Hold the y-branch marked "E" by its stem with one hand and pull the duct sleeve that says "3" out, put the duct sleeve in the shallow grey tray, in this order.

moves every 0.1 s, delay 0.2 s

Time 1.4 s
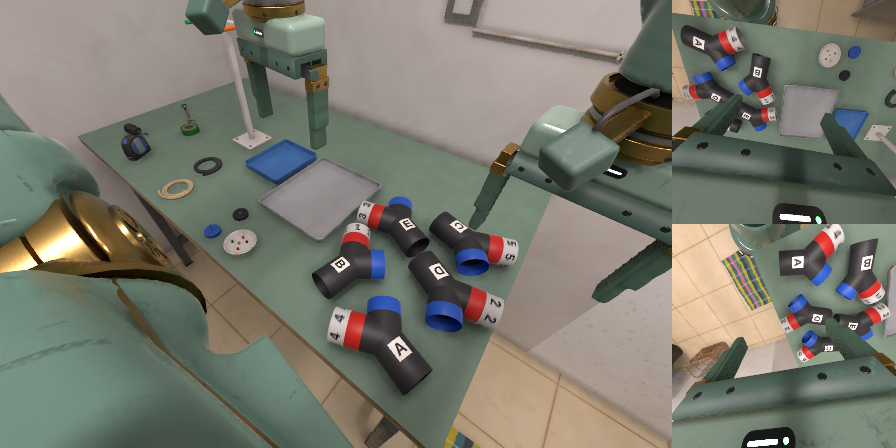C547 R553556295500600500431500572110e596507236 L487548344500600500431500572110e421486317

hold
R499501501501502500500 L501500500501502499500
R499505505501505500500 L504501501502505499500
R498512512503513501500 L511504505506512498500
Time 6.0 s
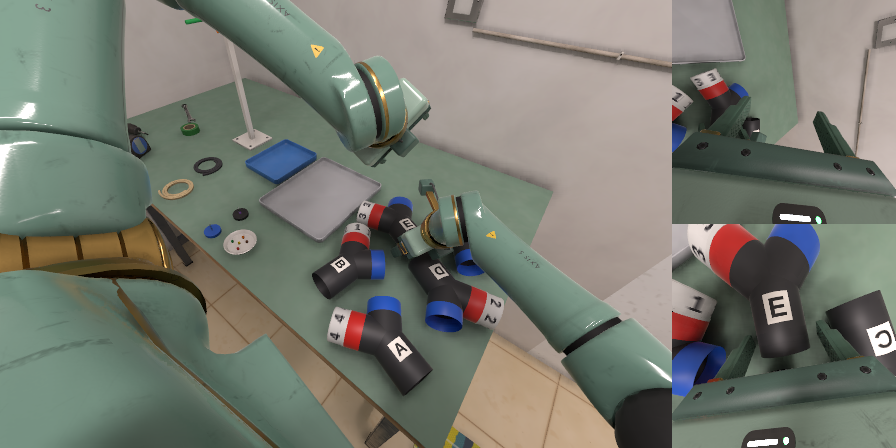C547 R547622352493587549590485541086e571566256 L532562363539557572565427522088e449496339

R500499500500500500460
R500499500500500500460
R500499500500500500460
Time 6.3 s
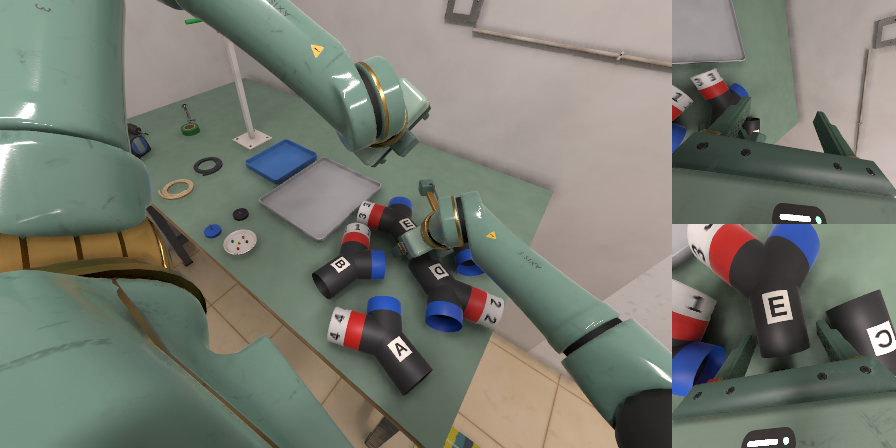C547 R547622352493587549590485541086e571566256 L532562363539557572565427522088e449496339

R500500499500500500490
R500500499501500500490
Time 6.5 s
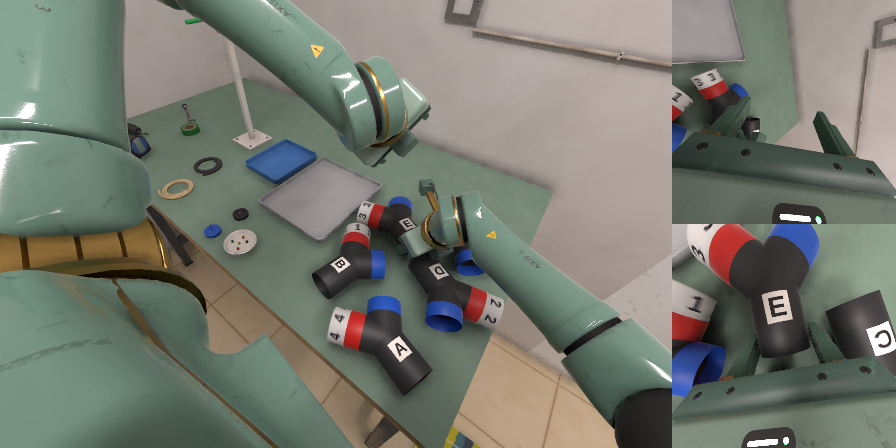C547 R547622352493587549590485541062e571566256 L532562363539557572565427522088e449496339

R500500500500500500490
hold
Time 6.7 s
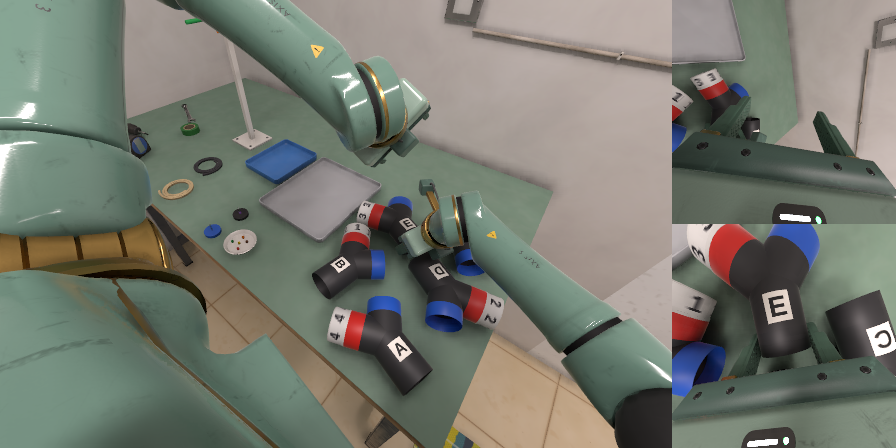C547 R547622352493587549590485541061e571566256 L532562363539557572565427522088e449496339

hold
hold
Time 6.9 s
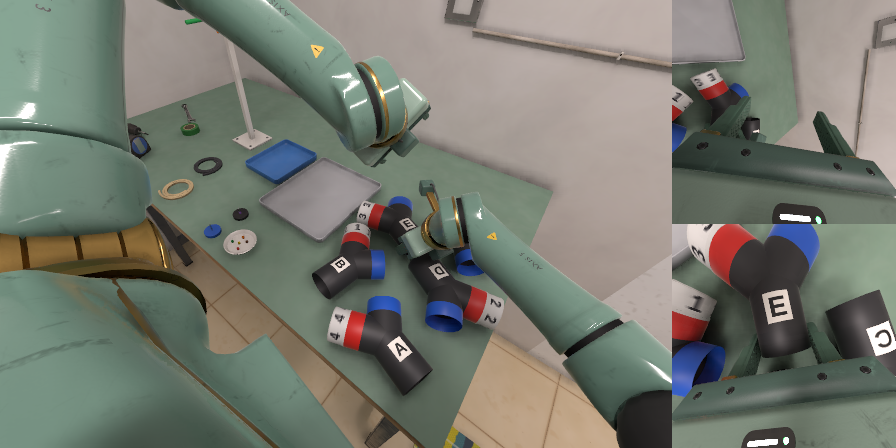C547 R547622352492587549590485541061e571566256 L532562363539557572565427522088e449496339

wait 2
R500496499
R500490499
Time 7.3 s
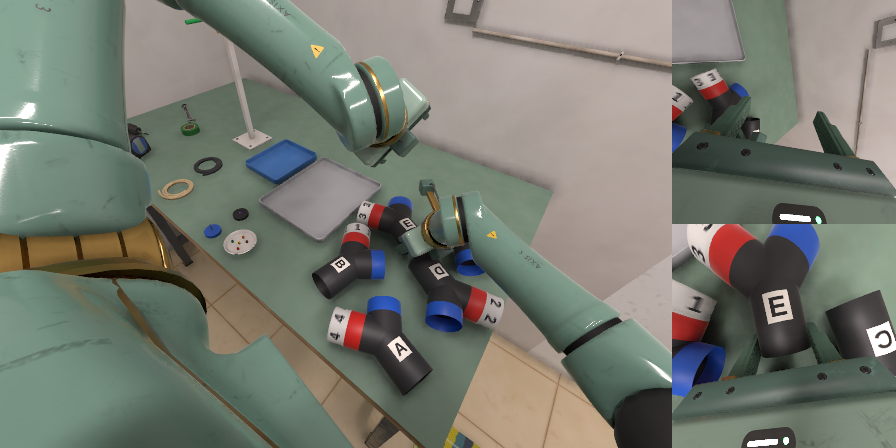C547 R547622352492587549590485541061e571566256 L532562363539557572565427522088e449496339

R499478500
R499469500
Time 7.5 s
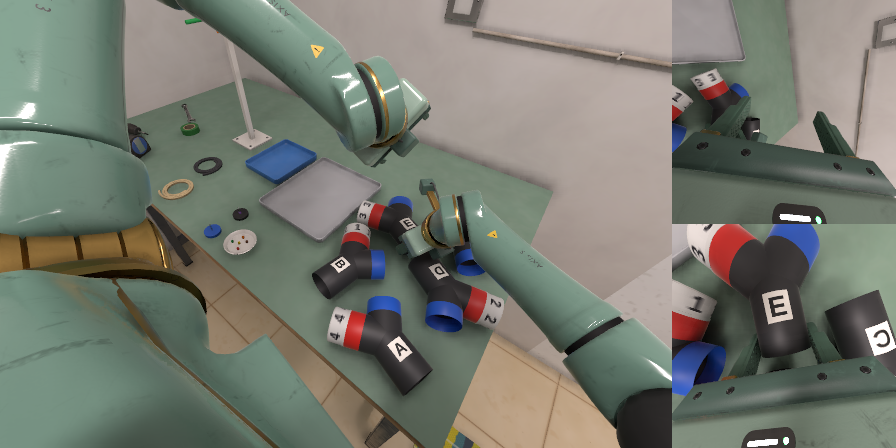C547 R547621352493587549590485540061e571566256 L532562363539557572565427522088e449496339

R500465499500501501500
R501465498500501503500
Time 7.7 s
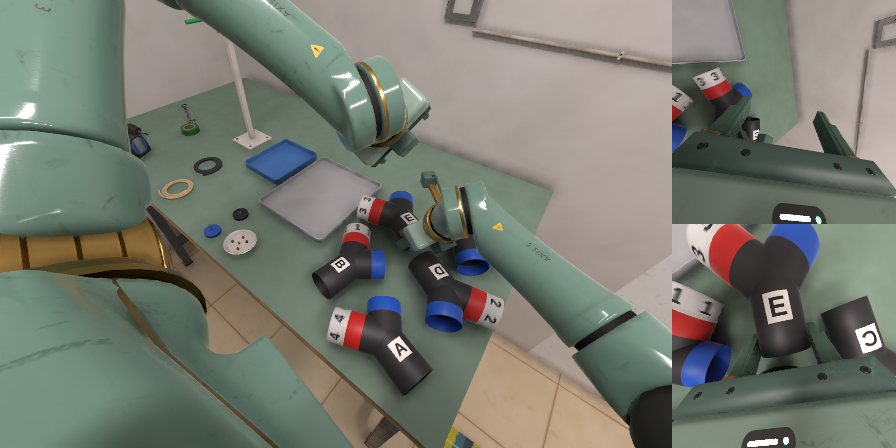C547 R547615352493587549590485541061e572564256 L532562363539557572565427522088e449496339

R502467497498502509500
R504470494495504514500
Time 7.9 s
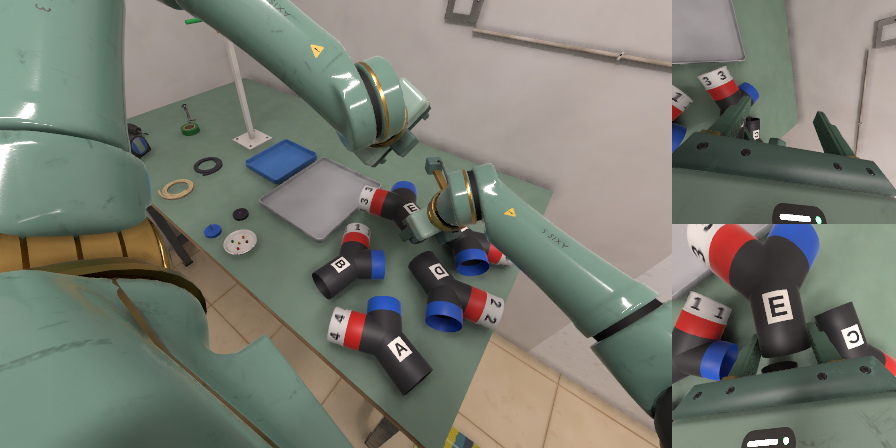C547 R547608352492587549591486540061e575560256 L532562363539557572565427522088e449496339

R506471492492506519500e508493497
R506469490491506523500
